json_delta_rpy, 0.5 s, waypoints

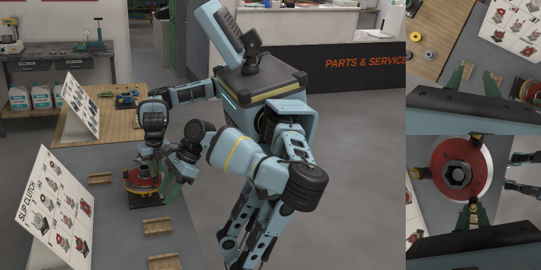R 423 63 146, 0 0 -100, -96 -27 0, 16. L 427 360 254, 51 11 -86, 20 -98 0, 45. Base. Camera 536 1187 855, -23 -87 -44, -97 24 2

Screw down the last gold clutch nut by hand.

{"right": {"position": {"x": 0.7, "y": -1.0, "z": 1.1}, "rotation": {"roll": -0.4, "pitch": -0.2, "yaw": 11.3}, "grip": 0.25}, "left": {"position": {"x": 0.0, "y": -0.3, "z": -0.1}}}
